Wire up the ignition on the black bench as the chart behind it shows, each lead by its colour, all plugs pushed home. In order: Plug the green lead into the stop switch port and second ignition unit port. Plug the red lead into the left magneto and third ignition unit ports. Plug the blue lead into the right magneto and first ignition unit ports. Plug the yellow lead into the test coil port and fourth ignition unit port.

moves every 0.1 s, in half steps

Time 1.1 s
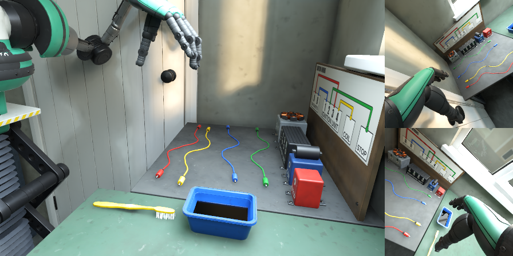C519 R485510379499600500597500477096t515488623i521606624m504606625r487607622l472604602e421495317 L477498498500600501403499522096t515512623i521394624m504394625r487393622l472396602e399509526

hold
Lm500502500
Li498500500m500519499r500511501l500502501
Li496500500m500544485r500542494l502524507
Li495500500m501555462r502564467l506554496
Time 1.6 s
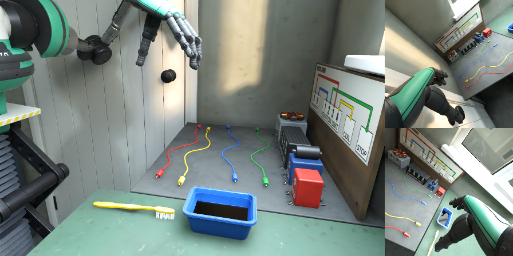C519 R485510379499600500597501477096t515488623i521606624m504606625r487607622l472604602e421495317 L477498498500600501403499522092t515512623i519394624m504415623r487409622l472402605e399509526

Lm502542456r503552448l507562468
Li498500500m502518468r502525456l504538454
Lr501504479l502512463
Lm501501494r500500495l500500484
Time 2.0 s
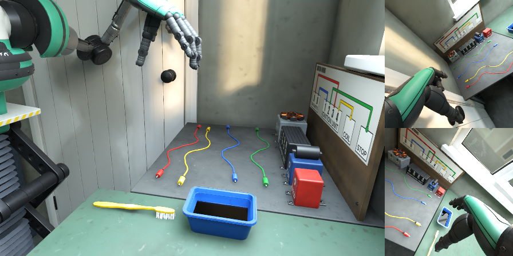C519 R485510379499600500597501477096t515488623i521606624m504606625r487607622l472604602e421495317 L476498498500600501403499522072t515512623i516395624m506456578r490461571l478461563e398509526

Lm500501496r500499495l501500494
Rm500498500
Ri498500500m500481499r500489501l500498501 Lm500500498r500500498
Ri496500500m500456485r500458494l502476507 Lr500500499
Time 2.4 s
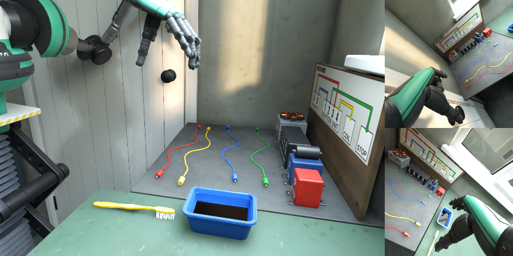C519 R485510379499600500597501477096t515488623i521606624m504601625r487604622l472604603e421495317 L477498498500600501403499522072t515512623i516395624m506457575r490460567l479461560e399509526

Ri495500500m502444462r502436467l506446496
Rm502458456r503448447l507438468
Ri498500500m502482468r502476456l504462454
Rl502488463
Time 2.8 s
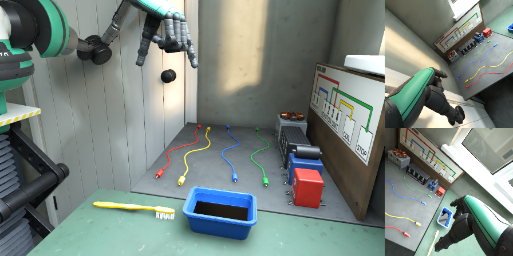C519 R485510379499600500597501477072t515488623i516604624m506544580r490539572l478538570e421495317 L477498498500600501403499522072t515512623i516395624m506456574r490460567l479461559e399509526

Rm500499494l500500484
Rm500500496r500501495l501500494
Rr500500498l501500498
R500506504506502500500m500500498r500500498
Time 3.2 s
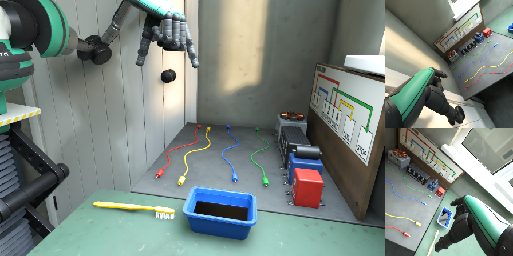C519 R485510379499600500597501477072t515488623i516605624m506544575r490540568l479539560e421495317 L477498498500600501403499522072t515512623i516395624m506456574r490460567l479461559e399509526

R501514513515504500500r500500498
R500522522527506503500r500500498e493524491
R500528530537508505500e490528487
R497534538549512508500e487536484
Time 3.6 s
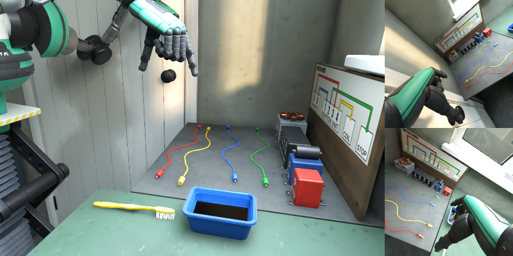C519 R485515385498598521596508473072t515488623i516605624m506544574r490540566l479539560e420500316 L477498498500600501403499522072t515512623i516395624m506456574r490460567l479461559e398509526

R494538545559518510500e484548482
R492536549570522514500e477556482
R492530551578528520500e472562479
R487524551586532528500e465564479
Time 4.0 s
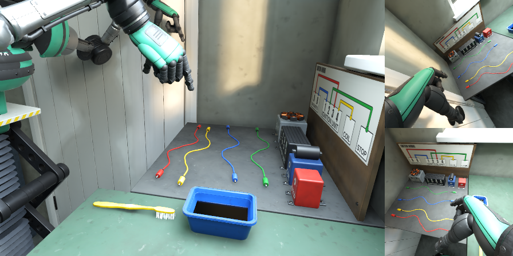C519 R484522397496575566588533467072t515488623i516605624m506544574r490540566l479539560e416510312 L477499498500600501403499522072t515512623i516395624m506456574r490460567l479461559e398509526

R485518546594538535500e457570478
R484506537601544545500e449570476
R489500521606546553500e443572476
R491492505609548561500e436570477
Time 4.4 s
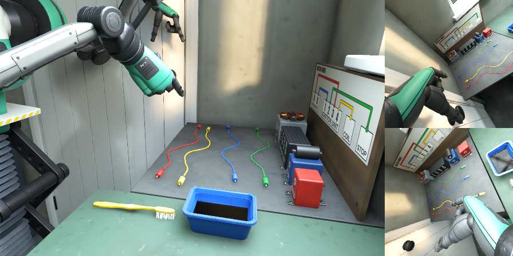C519 R482521405509514599561577484072t515488623i516605624m506544574r490540566l479539560e407524308 L477499498499600501403499522072t515512623i516395624m506456574r490460567l479461559e398509526

R495490485610550568500e429568479
R500490465612550573500e422562480
R503498447614548579500e417556480
R503506430616544579500e415548481
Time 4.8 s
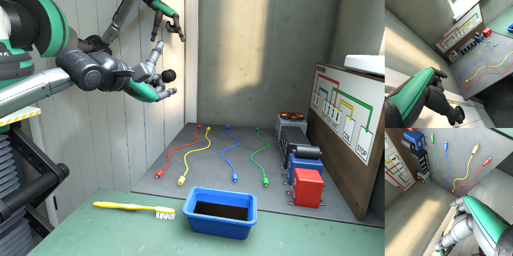C519 R483517397551456574518590540072t515488623i516606624m506544574r490540566l479539560e391537304 L477498498500600501403499522072t515512623i516395624m506456574r490460567l479461559e399509526

R503518415616542579500e412540482
R502528403614540579500e411534484
R498538397614538574500e412526487
R491548397611536566500
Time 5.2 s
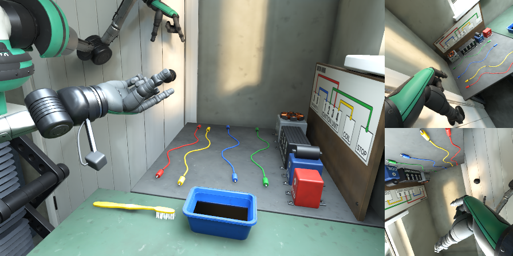C519 R485522378587455522500545589072t515488623i516606624m506544574r490540566l479539560e374543300 L477499498499600501403499522072t515512623i516395624m506456574r490460567l479461559e399510526

R484554398607534560500
R478558402601532553500e425506492
R473560409594532546500e433496489
R470558418586532538500e439494490
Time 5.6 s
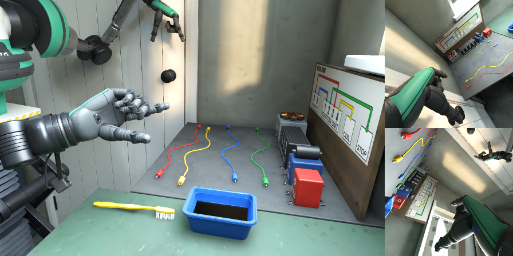C519 R481536354597498478521471593072t515488623i516606624m506544574r490540566l479539560e358544298 L477498498500600501403499522072t515512623i516395624m506456574r490460567l479461559e399509526

R466556425577530533500e446494495
R467552434567528526500e452492495
R469542444557526520500e460492496
R471536455546522515500e468492498
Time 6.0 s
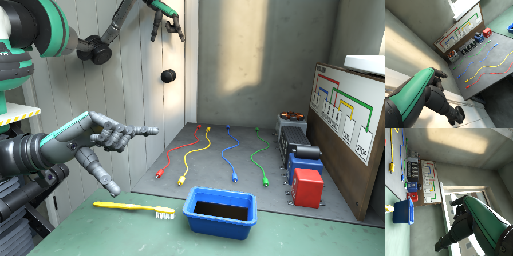C519 R475546342591525467542441569072t515488623i516606624m506544574r490540566l479539560e348543297 L477498498500600501403499522072t515512623i516395624m506456574r490460567l479461559e398509526

R475528466535518510500e477494497
R484520476525514508500e484496497
R491512485516508504500e492498499
R496504494 L500498500
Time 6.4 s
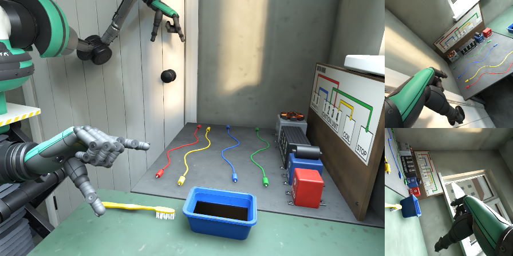C519 R471551337586538465551431552072t515488623i516606624m506544574r490540566l479539560e345541296 L477499498499600501403499522072t515512623i516395624m506456574r490460567l479461559e398509526

hold
hold
L500500500
L504508500502500501500
L514522497504500500500
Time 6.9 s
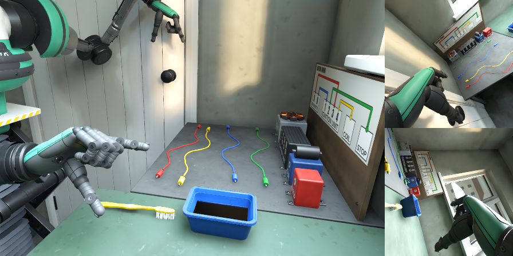C519 R471551337586538465551432552072t515488623i516606624m506544574r490540566l479539560e345541296 L477499498499600501403499522072t515512623i516395624m506456574r490460567l479461559e399509526

L526540494508502497500e505520493
L534556491512504497500e509530489
L542572483515506495500e511536485
L548582474519508495500e511538483
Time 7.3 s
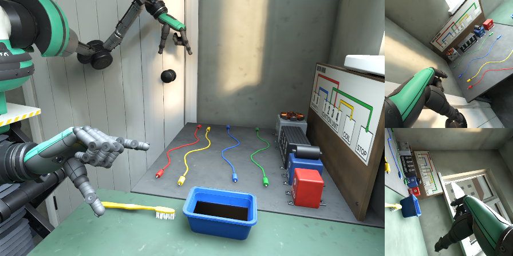C519 R471551337586537465551432552072t515488623i516606624m506544574r490540566l479539560e345541296 L485512496502599511403499525072t515512623i516394624m506457574r490460567l479461559e400514524

L550592463523514492500e514544478
L550594447524518490500e515548474
L547594431525524487500e517550470
L542588416526528485500e518550468
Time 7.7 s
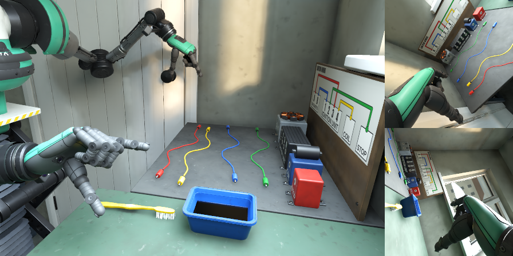C519 R471551337586538465551432552072t515488623i516606624m506544574r490540566l479539560e344541296 L493529487509596525407499536072t515512623i516394624m506457574r490460567l479461559e403523519

L536578404525532482500e519548465
L530566398524534480500e519544465
L521554394522534479500e517540466
L514542395519532480500e516534468
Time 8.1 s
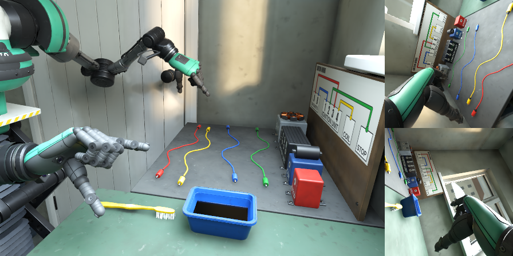C519 R471551337586537465551432552072t515488623i516606624m506544574r490540566l479539560e345542296 L500544465530588538420502559072t515512623i516394624m506457574r490460567l479461559e407532512

L508528404515530480500e512528471
L501520420511526483500
L499512441507520488500
L498506464503512493500
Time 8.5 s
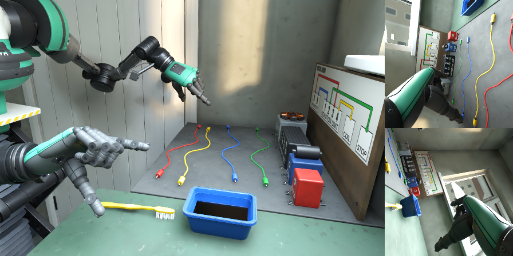C519 R471551337586538465551432552072t515488623i516606624m506544574r490540566l479539560e344541296 L501548450545581538431504572072t515512623i516394624m506457574r490460567l479461559e410536507

L500502485
hold
hold
hold
B504500504
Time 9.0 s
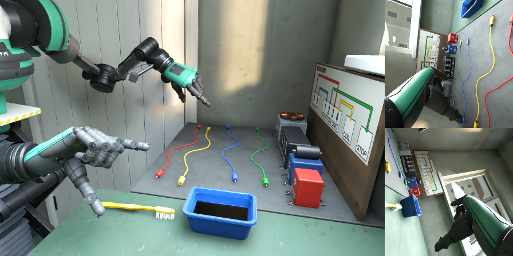C519 R471551337586537465551432552072t515488623i516606624m506544574r490540566l479539560e344541296 L501548449546581537431505573072t515512623i516394624m506457574r490460567l479461559e410537506

B511500512
B520499521
B527499529
B534500537
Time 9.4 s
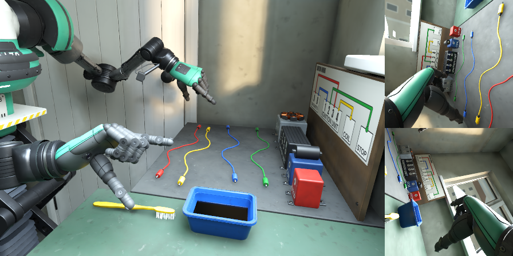C519 R483551342588537471548431555072t515488623i516606624m506544574r490540566l479539560e357541294 L506548456543581540427505568072t515512623i516394624m506457574r490460567l479461559e411537507

B539500542
B541500545
B542500545
B540500544
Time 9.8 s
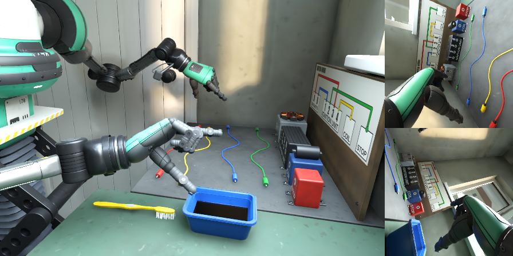C519 R507551355591537482540432561072t515488623i516606624m506544574r490540566l479539560e387541291 L516548471538581545419505558072t515512623i516394624m506457574r490460567l479461559e414537510

B537500540
B532500535
B525500527
B517499518
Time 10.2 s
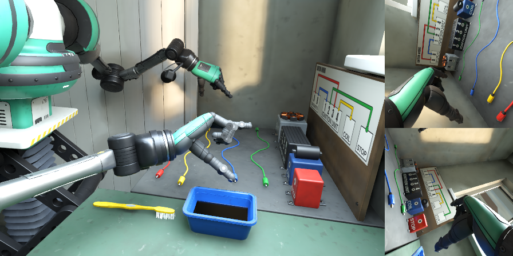C519 R523552366592538490535432564072t515488623i516606624m506544574r490540566l479539560e411541292 L521548482533581549414505551072t515512623i516394624m506457574r490460567l479461559e416537512

B508500508
L494496498
hold
hold
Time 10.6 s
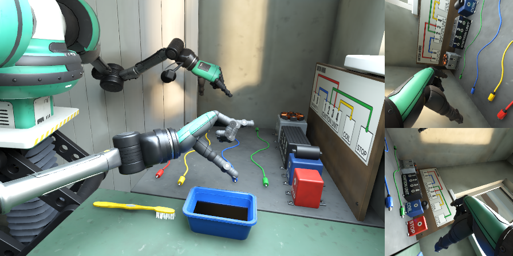C519 R524551367592537491534431564072t515488623i516606624m506544574r490540566l479539560e415541292 L521548483533581549413505550072t515512623i516394624m506457574r490460567l479461559e417537512

hold
hold
hold
hold
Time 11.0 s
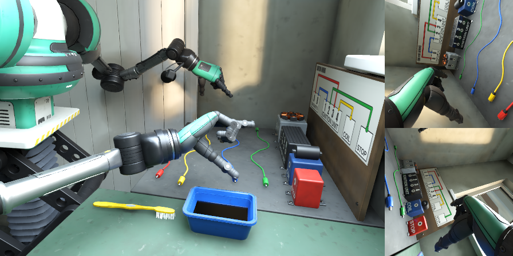C519 R524551367592538491534432564072t515488623i516606624m506544574r490540566l479539560e415541292 L521548483533581549413505550072t515512623i516394624m506457574r490460567l479461559e417537512

R501500503500504504500t500502501i500498501 L502500501t500498501i500502501
R506504507499508508500t500507501i500493501 L511504500500498500500t500493501i500507501
R514508513500514515500t500512501i500489501 L521510502500496500500t500488501i500511501
R519512517500518522500t500514501i500488501 L530514502499494502500t500486501i500512501
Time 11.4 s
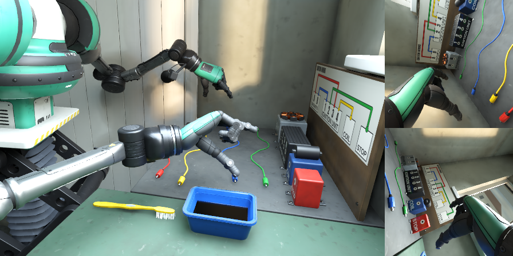C519 R525552368590542486541434562063t515493624i516598625m506544574r490540566l479539560e417543294 L523549483532581549413505549063t515507624i516402625m506457574r490460567l479461559e419537511

R521514522497522527500i499487492 L538518503501494503500i499513492
R522514525497526529500i500487487 L546522504502492501500i500513487
R522514525498526532500t500501497i501488483 L552526505502490501500t500499497i501512483
R523514523498526532500t500504493i501490489 L557526504502490501500t500496493i501510489
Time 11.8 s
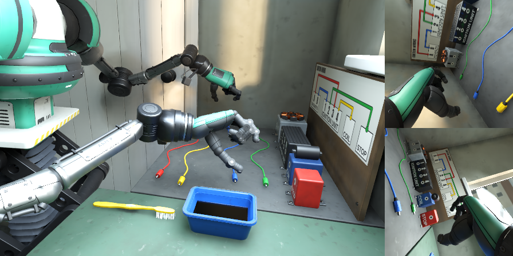C519 R530556372573561469566446552042t515504624i516578610m506544574r490540566l479539560e427550305 L533554484527581552410503543041t515496624i516422610m506457574r490460567l479461559e426540506

R523514523498526530500t500510486i501490495e556524569 L559526503502490501500t500490486i501510495
R525514523498526530500t500511484i501491499 L559528505500490500500t500489484i501509499
R525514523498526530500t501510488i501495500 L559528505500490500500t501490488i501505500
R525512523498526530500t501509494i500497500 L559526505502490501500t501491494i500503500
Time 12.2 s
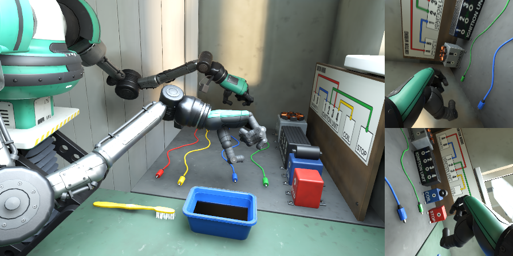C519 R534560375555572458583460540025t516516608i517569608m506544574r490540566l479539560e438554320 L544559485523581554407502537025t516484608i517431608m506457574r490460567l479461559e436541499

R525512523499526528500t501509498 L557526504502490501500t501491498
R526512522499526528500t500501499i501496499l500500499 L558528503502490501500t500499499i501504499
R526514522499526528500t500505498i502490496m500500498r500501498l500500498e555482571 L555526504500490500500t500495498i502510496m500500498r500500497l500499498
R526514520498526530500t501500500i500499500m501500500r500501500l500501500e562468559 L550524504500492500500t501500500i500500501m499500500r500500499l500499500
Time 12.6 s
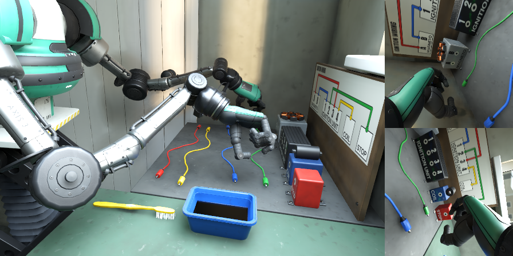C519 R539564380527582449596481521014t516524606i518563606m506543573r490540565l479539559e448553336 L557566486517580557404500529014t516476606i518438606m506456573r490460565l479461558e446540491

R527514518497524527500t501503500i499503501m500500501e557464555 L542520504500494500500t501497500i499497501m500500501l500500501
R523512516499522523500t501502501r500500501l500500501 L533516503502494501500t501498501
R516508513499516517500t500502500 L523510501t500498500
R510504508500510511500 L515506500
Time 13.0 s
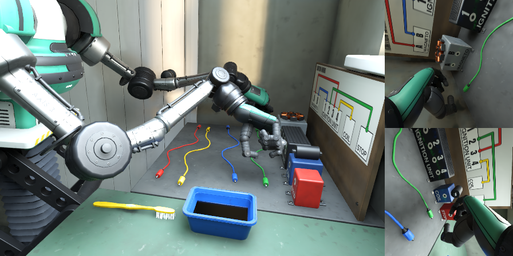C519 R543567383507584446600497508014t517526606i517568608m506543574r490540566l479539560e458547347 L563569487515580558403499526014t517474606i517433608m506457575r490460566l479461560e452538486

R503502503500506506500
hold
L500498500
R500500500 L500498500500498500500
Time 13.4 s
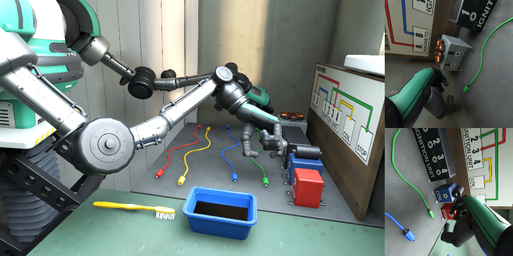C519 R543567383504584446600499506014t517526606i517568608m506543574r490540566l479539560e459546349 L563569487515580558403499526014t517474606i517433608m506457575r490460566l479461560e452537485

hold
hold
R501518503500498500500 L501518503
R504538506 L500538504498498499500
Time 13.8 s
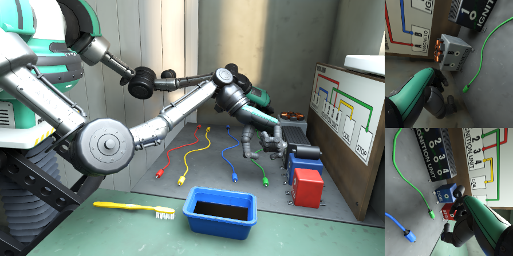C519 R543569384504584446600499507014t517526606i517568608m506543574r490540566l479539560e459546349 L564571487514580558403499525014t517474606i517433608m506457575r490460566l479461560e452537485

R510558508501498498500 L504556506498496499500
R514562508503498499500 L507562505501496498500
R514558504 L506556502
R512544498 L504544500
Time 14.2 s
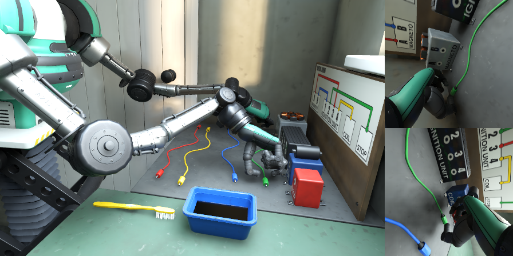C519 R546581385505584446600499507014t517526606i517568608m506543575r490540566l479539560e458547351 L565583488513580559403500523014t517474606i517433608m506457575r490460566l479461560e452539482

R505530498 L503528499500500500500
R500520500 L501518498
L501508498
R500502500
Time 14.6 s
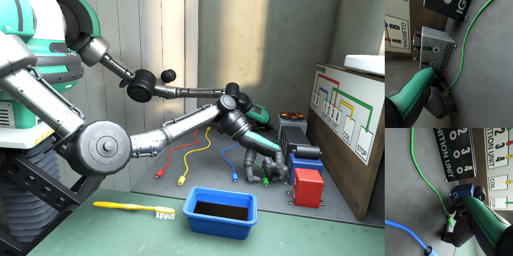C519 R546585385505584447600499508014t517526606i517568607m506543575r490540566l479539560e457547351 L565586488513580559403500523014t517474606i517433608m506457575r490460566l479461560e453540480

hold
hold
Rt500505500i500495500 Lt500495500i500505500
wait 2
Ri500495500 Li500505500
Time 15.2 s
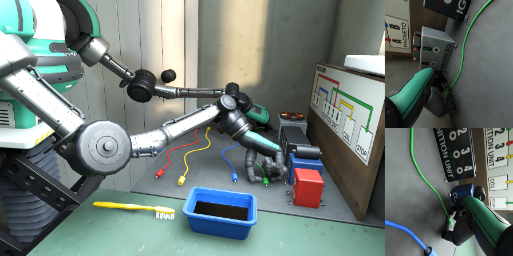C519 R547585385505585447600499508009t517530606i518564607m506543574r490540566l479539560e457547351 L565586488514580559403500523008t517470606i518436608m506457575r490460566l479461560e453540480

Rt500501500 Lt500499500i501505500
Rt500501500i500495500 Lt500499500i501505500
Rt500503500i500495500 Lt500497500i501505500
Rt500503500 Lt500496500i500505500
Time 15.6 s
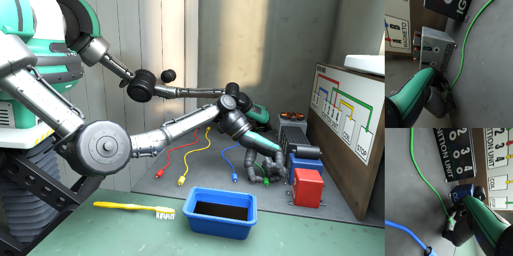C519 R547585385505585447600499508005t517532606i518560607m506543574r490540566l479539560e457547351 L565586488514580558403500523004t517468606i519441608m506457575r490460566l479461560e453540480

Ri500498500 Lt500501500i500501500
Rt501505497i501495497m500500499r500500499l500500499 Lt501494496i501506496m500500498r500499499l500500499
Rt502511494i502489494m500500497r500500497l501500497 Lt502488493i503511493m500500497r500500497l501500497
Rt502516490i503485490 Lt502490495i502509495m500500497
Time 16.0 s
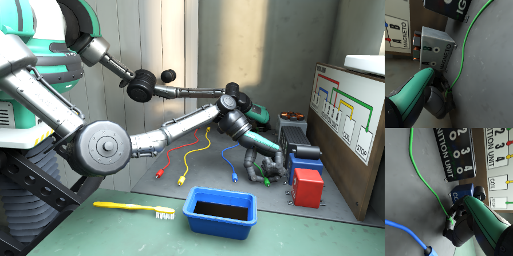C519 R547585385505585447600499508002t517534606i518558607m506543573r490540565l478539559e457547351 L565586488514580559403500523002t518466606i520443607m507456573r490460565l479461559e453540480

Rt502511494i502489494m500500497r500500497l501501497 Lt501493497i500507496m500500497r500500497l501499497
Rt501507496i501493497m500500497r500500497l501501497 Lt501491496i498508495m500500497r500500497l501500497
Rm500500497 Lt501490495i500510494m500500497
Rm500500497r500500497l500500498 Lt501494496i500507496m500500497r500500497l500500498
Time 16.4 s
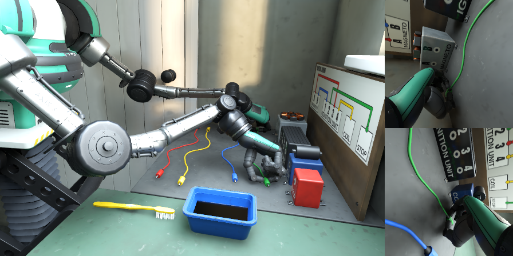C519 R546585385505585447600499508002t517534606i518558607m506543569r490540561l479540555e457547351 L565586488514580558403500523001t518466606i520443608m507456569r490460561l479461555e453540480

Rt501506497i501494497m500500497r500500497l500500498 Lt501492496i500508495m500500497r500499497l500500498
Rm500500497l500500498 L500498500t501494497i501507496m500500497l500500498
R500496500m500500497r500501497l500501498 L500494500500502500500m500500497r500499498l500499498
R500490500500496500500m500500497l500501498 L501486498501504503500m500500497
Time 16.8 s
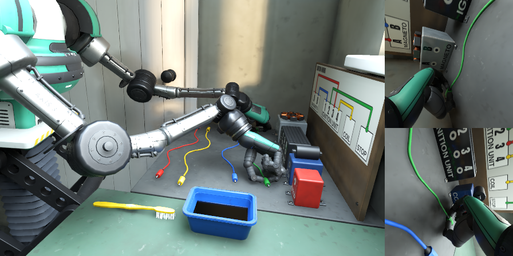C519 R546585385505585447600499508002t517534606i518558607m506543566r490540558l479540553e457548351 L565586488514580558403500523002t518466606i519443608m507456565r490459558l479460553e453540481

R500482500499494502500m500501498 L498476495503510503500m500499498r500499498
R499474497498490504500t501508496i501492497m500501498r500501499l500501499 L497466486506516507500
R499464497498484506500m500501499 L495462476509522510500m500499499r499499499l500499499
R499456497499480508500r499501499 L498458469510526513500
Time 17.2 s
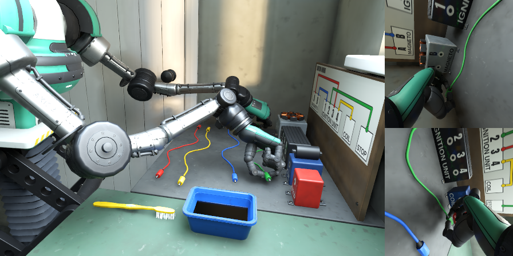C519 R546581385507584446599500513002t517534606i518558607m506544563r490541557l478541551e457547349 L565581486515579560405495531002t518466606i519443608m507456563r490459556l479460552e453538483

R499450497499474508500e515488469 L496458464511530515500
R500452494498472510500e522480457 L495458461513532516500t500493496i501508495r500498500
R499456493498470510500t502509495r500501500e520478457 L494462458512534514500
R499466493498470510500t502511495i502490495e513486464 L494472456512534514500t500494497i501507496
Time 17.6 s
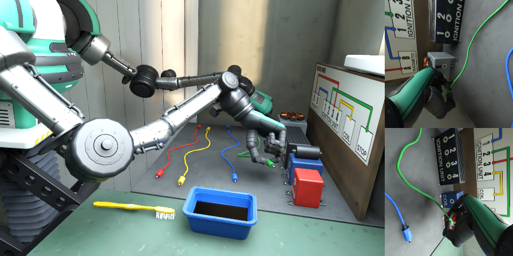C519 R547570384513584447594507534002t517534606i518558608m506545563r490542556l478542551e461544342 L564572477522575563416481552002t518466606i518443608m507455563r490457556l478459551e455535484

R499474491499470508500t502510495i502491495r500501499e501496472 L493482456511532511500t500492496i502509495
R500488489500470506500t501508496i501493497e492506477 L490494452511534511500t500494497i501507496r500500499
R499494487498470504500 L490496452511534509500
R499498487498468504500 L490498450511534509500
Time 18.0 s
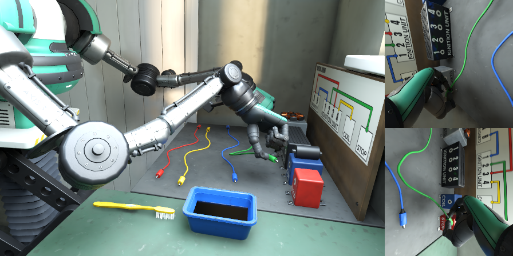C519 R547567382521584449584512553002t518534606i518557608m506545563r490543556l478542551e460544336 L562570468531572562433470568002t518466606i518443608m507455563r490457556l478459551e456534484

R500498485498468504500 L490498450511534511500
R500502485500468504500 L490500450509536510500
R500502485500470504500 L488500451510536508500
R500502485502470501500t501509495i501492496 L488500451508536508500t500492496i502509495
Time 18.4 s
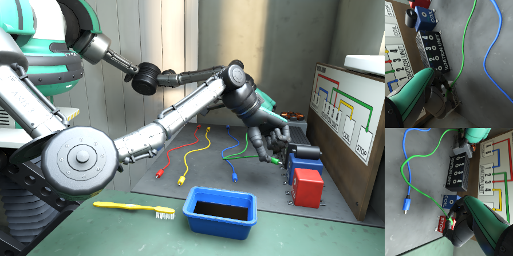C519 R547567379530584454570514570002t517534606i518557608m506545563r490543556l478542551e458544329 L561570458542570559454461579002t518466606i518443608m507455563r490457556l478459551e457534483

R500502485504468500500t501508496i501493496 L490502452506536507500t500494497i501507496
R498506484504468500500t502510495i502491495 L490502450503536508500t500493496i502508495
R498506484507468499500t501509495i501492496 L489504450501536507500t500494497i501507496
R498508484507468499500t501511494i502490495 L489504450501538507500t500493496i502508495
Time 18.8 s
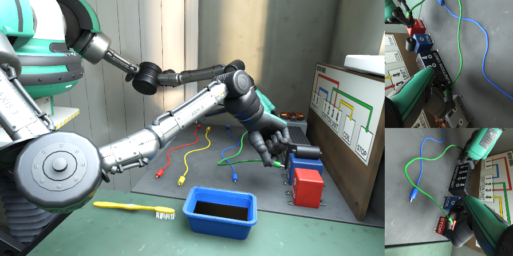C519 R547567377539584462555512583002t518534606i519557608m506545563r490543556l478542551e455543321 L559570449551570551474456586002t518466606i519443608m507455563r490457556l478459551e458533481

R501508483507470499500t501509495i502492496 L490506450502538505500t501491495i502510494
R503510484507470499500t501511494i502490495 L494504452501538507500t500490494i502511493
R503514482509468499500t502513493i502489493 L497506455501538507500t500491495i501510494
R505516483509470499500t502514492i502487492 L504508460500536506500t501490494i503511493
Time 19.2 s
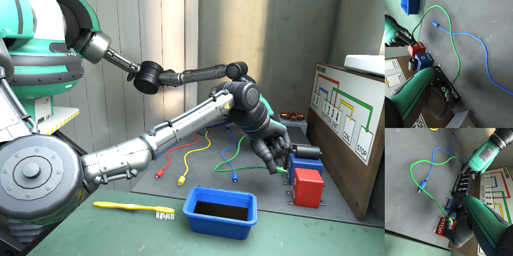C519 R548569374547585476535507593002t517534606i519557608m506545563r490543556l478542551e453542314 L558571438559572537500454589002t518466606i518443608m507455563r490457556l478459551e460532479

R506518485509476499500t502516491i503486491 L510512467499532508500t501488493i503513492
R505516489507482499500t502515491i503487492 L513508475497526507500t501486492i502514491
R503512493505486498500t502511494i502491495m500501499 L510506482498520506500t501488494i499513492
R502508494503492499500t501508495i501493496 L506504490499512502500t501492496i500509494m500500499l500499499
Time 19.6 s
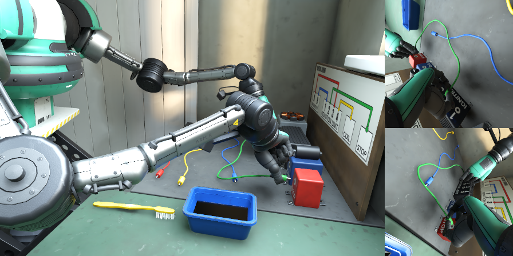C519 R549573371551585488519502598002t518534606i518557608m506545563r490543556l478542551e452541312 L560574431562575522523456587002t517466606i520443608m507455563r490457556l478459551e464529473

Rt501508496 L502500496t501495497i500507495
hold
Ll500500501
hold
